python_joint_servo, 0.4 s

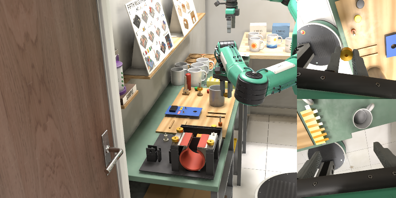R joints 136 64 -120 104 112 -98 37, 516 -397 307, 0 0 -100, 0 -100 0, 110. L joints 96 67 -86 135 98 -94 137, 400 274 171, 0 -1 -100, 93 -36 0, 24. Torso joints 566. Base. Camera 69 1851 849, 38 -84 -39, -92 -38 -7
right.servo_j([2.382, 1.116, -2.090, 1.823, 1.948, -1.707, 0.643])
right.gripper.move(0.110)
left.servo_j([1.678, 1.174, -1.507, 2.358, 1.716, -1.645, 2.397])
left.gripper.move(0.024)
torso.move(0.566)
base.move(0.000, 0.000, 0.000)

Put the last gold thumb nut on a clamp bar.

right.servo_j([2.381, 1.114, -2.090, 1.821, 1.948, -1.706, 0.642])
left.servo_j([1.654, 1.487, -1.472, 2.300, 1.703, -1.695, 2.252])
left.gripper.move(0.000)
